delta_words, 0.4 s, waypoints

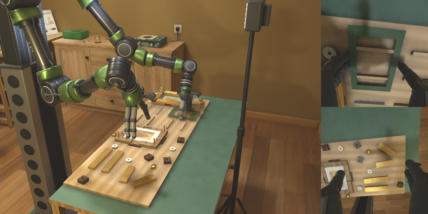R -84 536 983, 13 99 -5, -36 0 -93, 126, tips 0 -75 146, 12 74 147, -12 74 147. L 118 725 1455, 0 100 0, -36 0 -93, 104, tips 0 61 145, 12 -61 147, -12 -61 146. Camera 1572, -1 43 90, 100 1 0

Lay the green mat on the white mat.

R right 0t500500500i500500500m500500500 L right 0 tipaway 0 close 20t500492501i500506501m500506501
